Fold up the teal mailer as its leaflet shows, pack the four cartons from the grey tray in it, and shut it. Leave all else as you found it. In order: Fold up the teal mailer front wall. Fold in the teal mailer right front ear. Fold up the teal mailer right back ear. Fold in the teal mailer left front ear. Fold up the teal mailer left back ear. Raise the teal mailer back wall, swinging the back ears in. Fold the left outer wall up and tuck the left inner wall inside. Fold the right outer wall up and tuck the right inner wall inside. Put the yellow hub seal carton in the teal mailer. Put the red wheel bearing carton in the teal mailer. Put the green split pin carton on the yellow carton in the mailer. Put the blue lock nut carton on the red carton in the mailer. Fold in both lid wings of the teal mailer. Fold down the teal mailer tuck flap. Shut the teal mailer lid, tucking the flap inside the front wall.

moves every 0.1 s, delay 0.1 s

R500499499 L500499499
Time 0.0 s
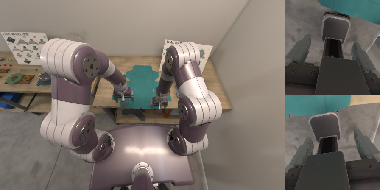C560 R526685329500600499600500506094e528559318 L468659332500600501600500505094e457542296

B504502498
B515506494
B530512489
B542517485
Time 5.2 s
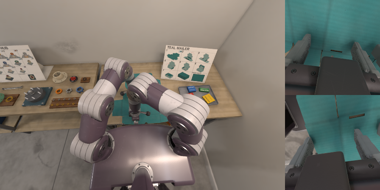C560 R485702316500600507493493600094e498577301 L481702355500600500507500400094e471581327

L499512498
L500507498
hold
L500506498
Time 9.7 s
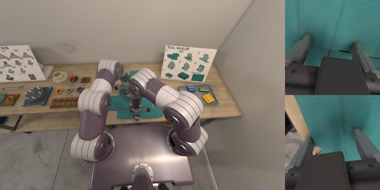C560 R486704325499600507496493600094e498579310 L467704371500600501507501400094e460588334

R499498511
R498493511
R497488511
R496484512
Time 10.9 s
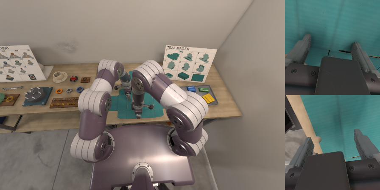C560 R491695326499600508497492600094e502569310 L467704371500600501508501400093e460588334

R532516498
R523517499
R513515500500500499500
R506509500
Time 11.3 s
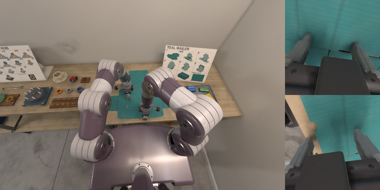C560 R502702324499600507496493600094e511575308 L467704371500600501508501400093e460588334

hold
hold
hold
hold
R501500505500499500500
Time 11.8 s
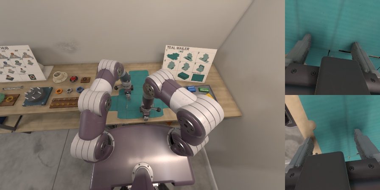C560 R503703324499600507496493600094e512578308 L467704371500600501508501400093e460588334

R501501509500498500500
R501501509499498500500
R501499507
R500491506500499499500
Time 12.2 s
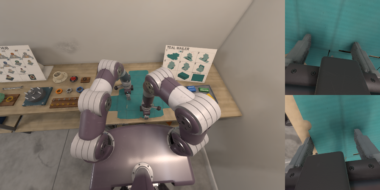C560 R504703327499600507494493600094e512578311 L467704371500600501508501400093e460588334

R500482509
R499477514501500500500
R498476519
R496477526
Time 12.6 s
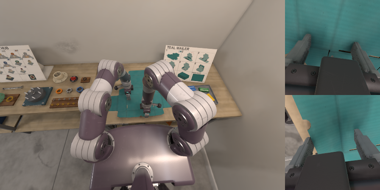C560 R504697329500600506493494600094e511572315 L467704371500600501509501400093e460588334

R495481532
R495489537
R496496538
R496499536
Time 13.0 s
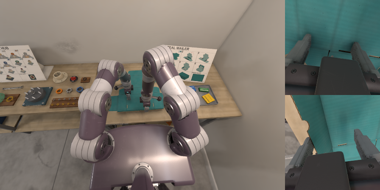C560 R504690339500600505493495600094e510564324 L467704371500600501509501400093e460588334

R495502534
R496505530
R497507524502500500496
R499497508
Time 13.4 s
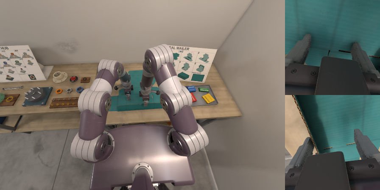C560 R502691351500600505493495600094e512568329 L467704371500600501509501400093e460588334

R500483490502501501478
R505477475500501500500
R510478466498500499492
R520485464495500499500
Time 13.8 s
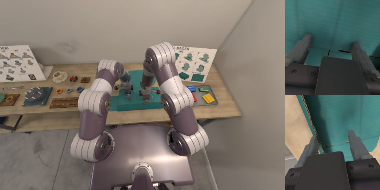C560 R503687348500600506494494600069e512563325 L467704371500600501509501400093e460588334

R530494464491500498493
R535499465489500497500 L500511496
R536500465489500497496
R537501466490500498500
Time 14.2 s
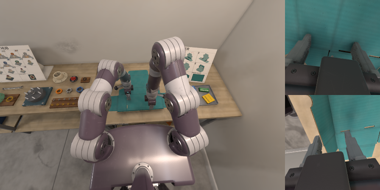C560 R514683332502600495493505600054e518557323 L467704371500600501509501400093e460588334

R538503468491500499500
R538506472491501500500
R537510474492501501500
R526519481495500501500
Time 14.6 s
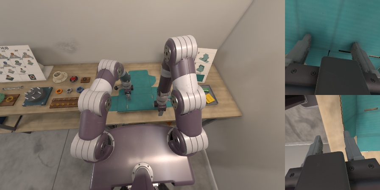C560 R531684319503598482494518598050e529558327 L467704371500600501509501400093e460588334

R512526490498500500500
R502520496
R498508498
Re497500492
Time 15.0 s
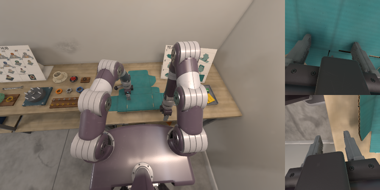C560 R538693314502597477494523597050e536567334 L467704371500600501509501400093e460588334

hold
hold
hold
R498500513502499500516
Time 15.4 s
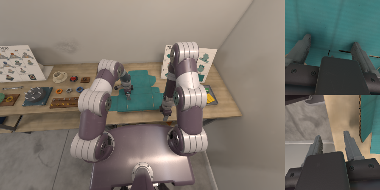C560 R538693314502597478494522597050e536568334 L467704371500600501509501400093e460588334

R497499525504499501534
R495499529506499501500
R492501531507500500510
R485503526505500500500
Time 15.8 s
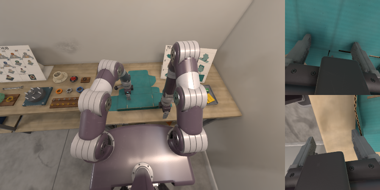C560 R537692324501599485493515599088e536566334 L467704371500600501509501400093e460588334

R479502521504499500494
R475502515504499500500
R473502510503500500489 L500512496
R472502506502499500500
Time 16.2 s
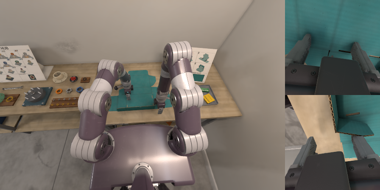C560 R527693332501600492493508599071e529566333 L467704371500600501508501400093e460588334

R472502502502499500475 L500511496
R473501501
R475500502501500500474
R479499505502500500500
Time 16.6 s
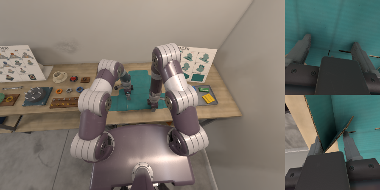C560 R517694332502600493492507599033e518567330 L467704371500600501508501400093e460588334

R481504510503500501489
R488504508 L500512496
R493504505500500500515 L500512497
R499491507
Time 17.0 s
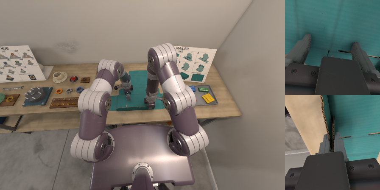C560 R511693334501600497493503600013e514566329 L466704371500600501507501400093e459588334

R505476512501501500507
R514468522501510500500
R519471530501521500508
R519484535501530500500 L499511497
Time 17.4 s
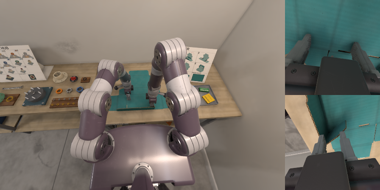C560 R515683341500600498503502600042e519559326 L467704371500600501507501400093e460588334

R516495537501535500508
R515500537500537500500
R515501537500538500507
R515503536501539500500
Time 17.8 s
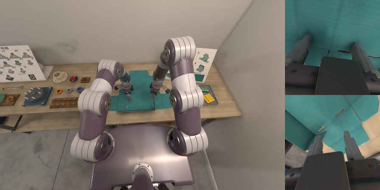C560 R523681356499600498553502585057e528559328 L467704370500600501507501400093e460588334

R514507535501538500503
R511516536500537501500
R509525536499537503500
R507533532499534505500
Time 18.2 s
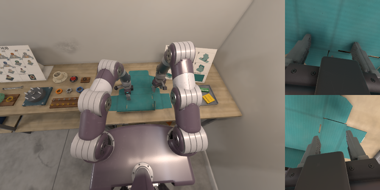C560 R528686372498600498591503542060e533568335 L467704370500600501507501400093e460588334

R504537527499528505500
R502532517500517503500
R501522507501507502500
R500511501501502501500
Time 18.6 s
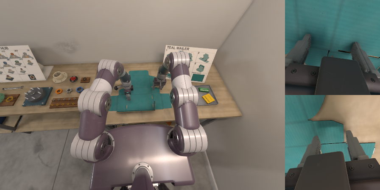C560 R530700381492600498599508508060e537584342 L467704370500600501507501400093e460588333

R499504499
hold
hold
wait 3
R499499501
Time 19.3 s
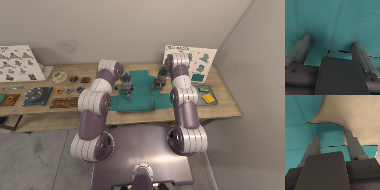C560 R530702381491600499599509507060e537587343 L467704370500600501507501400093e460588334

hold
R499500500
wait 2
R499503499
R499508497500502499500
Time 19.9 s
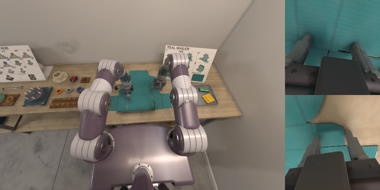C560 R530701381491600499599509508060e537587343 L467704370500600501507501400093e460588334

R500509496
R500505498500501500500
hold
R499502500
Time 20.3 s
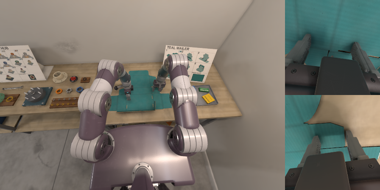C560 R530704380492600499599508506060e537588344 L467704370500600501507501400093e460588334

hold
R499501500
hold
hold
R496500499
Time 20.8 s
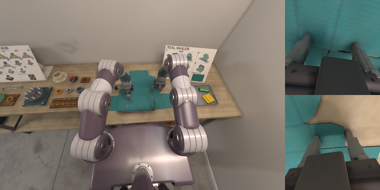C560 R530704380492600499600508505060e536588344 L467704370500600501507501400093e460588334

R492499499
R493495500
R494490500
R492483500
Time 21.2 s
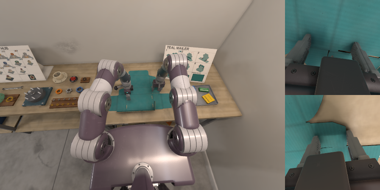C560 R528703380492600499600508505061e535587343 L466704370500600501507501400093e459588334

R489478500
R484477499
R480479499
R478483499
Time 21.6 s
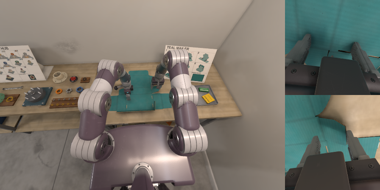C560 R525693380493600500600507505061e533580341 L466704371500600501507501400093e459588334

R476487499
R473491498
R471495498
R470500498
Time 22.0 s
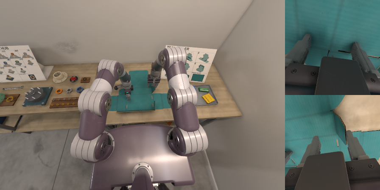C560 R516687380493600500600507505060e528575338 L467704371500600501507501400093e460588334

R470505498
R473511498
R477514498
R484514499
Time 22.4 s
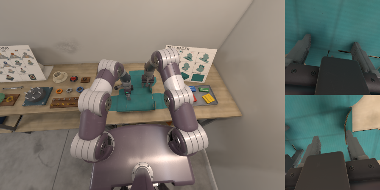C560 R504688379493600500600507505059e522577337 L467704371500600501507501400093e460588334

R490515499
R491522499
R490527500
R493525500
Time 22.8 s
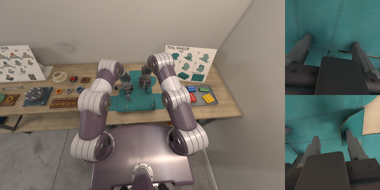C560 R499696378492600499600508505060e518582338 L467704370500600501507501400093e460588334

R497517500
R499509500
R500501500
R501491500503500501500
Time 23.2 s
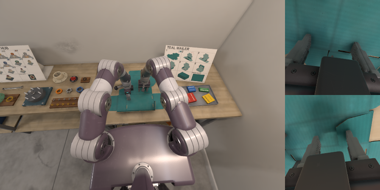C560 R498702379492600499600508505060e516589340 L467704371500600501507501400093e460588334

R503480500505500501500
R506474498505501500500
R509473495503501500500
R512473492501500500500
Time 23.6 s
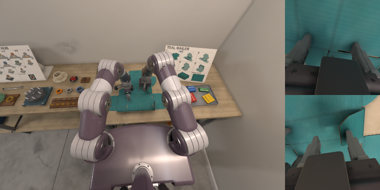C560 R500693378491599506600508505060e517581338 L467704371500600501507501400093e460588334

R513476490500498499504 L499509497
R509487485499488497500 L499496496
R503498481498476496506 L499481494500500500485
R500503478498471495500 L500466485
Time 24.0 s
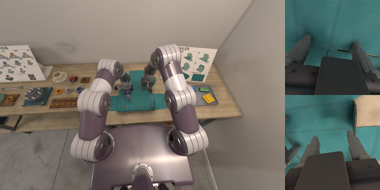C560 R505686372493600505598506518067e520570332 L467703369500600500507500400094e460587332

R500503476499471495505 L500461470500501500473
R501504478499471495500 L500463462499501500500
R501506481499470496505 L498468458498501500495
R501509484499470498500 L492479455496501500500
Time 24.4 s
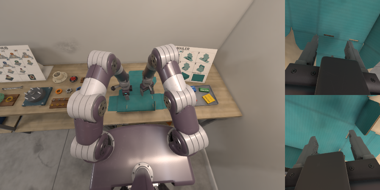C560 R505687363498600501581501559077e518569331 L467687357500600501506501400057e460570325

R501510486499471498505 L487490451494501501497
R501510488500471499500 L484496449493500501500
R501510488500470500506 L483497448492500501497
R501510487500471500500 L482498448492500501500
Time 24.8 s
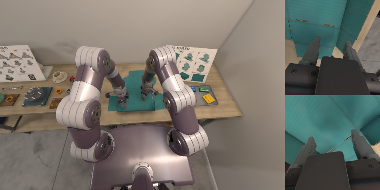C560 R505692357500600500547500588088e516570330 L461683336500600493505493400051e457560316

R501510488501471499505 L482500448492500501500
R501512489500471499500 L480506450492500500500
R500514490500474500500 L479513456492500499500
R500514494500484500500 L485523471494500499500
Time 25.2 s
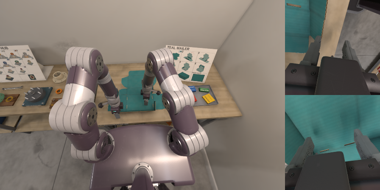C560 R505697353501600499505501600093e514573331 L452684315499598482505482402051e452558313

R501512497500494500500 L493528486497500500500
R501508499 L498519495
R501502499
hold
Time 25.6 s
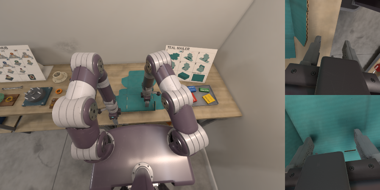C560 R506702351501600499495501600093e513577332 L449694309500597478505478403051e449567318

L501499498500500500500
hold
hold
hold
